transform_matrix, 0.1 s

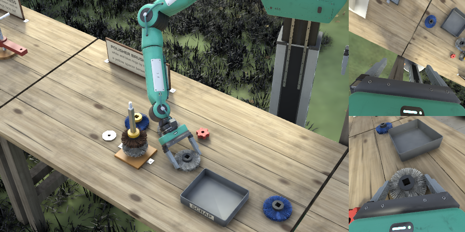R 564 -291 21, 43 67 -61, 84 -54 0, 96. L 475 250 486, 0 0 -100, 0 -100 0, 110. Camera 1862 149 1518, -69 -26 -68, -32 95 -3
right matrix: 0.334 0.839 0.429 0.564 0.512 -0.544 0.665 -0.291 0.792 -0.002 -0.611 0.021; gripper: 0.096
left matrix: 1.000 0.000 -0.002 0.475 0.000 -1.000 0.000 0.250 -0.002 0.000 -1.000 0.486; gripper: 0.110

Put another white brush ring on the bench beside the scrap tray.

right matrix: 0.333 0.840 0.429 0.564 0.513 -0.543 0.664 -0.291 0.791 -0.001 -0.612 0.020; gripper: 0.110
left matrix: 1.000 0.000 -0.001 0.475 0.000 -1.000 0.000 0.250 -0.001 0.000 -1.000 0.486
